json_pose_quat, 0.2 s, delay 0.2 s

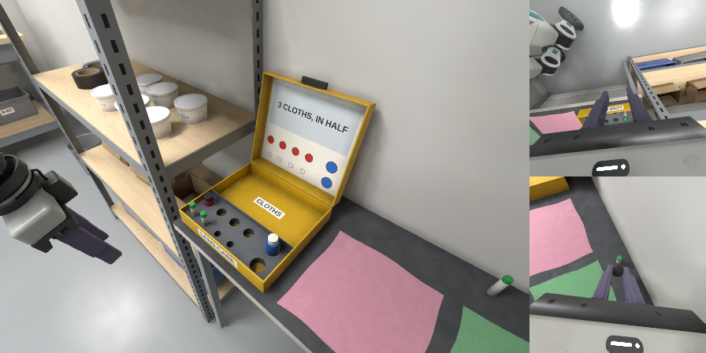R 377 -477 135, 43 14 -89, 32 -95 0, 24. L 396 296 164, 20 -17 -97, 63 77 0, 43. Base. Head 3 41. Camera 154 4 550, 75 4 -66, 5 -100 0
{"right": {"position": [0.377, -0.477, 0.135], "rotation": [0.036, -0.960, -0.158, -0.229], "gripper": 0.024}, "left": {"position": [0.396, 0.296, 0.164], "rotation": [0.123, 0.334, 0.934, -0.044], "gripper": 0.043}, "base": [0.000, 0.000, 0.000], "head": [0.051, 0.720]}

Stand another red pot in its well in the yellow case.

{"right": {"position": [0.427, -0.393, 0.136], "rotation": [0.049, -0.951, -0.201, -0.228], "gripper": 0.020}, "head": [0.050, 0.720]}
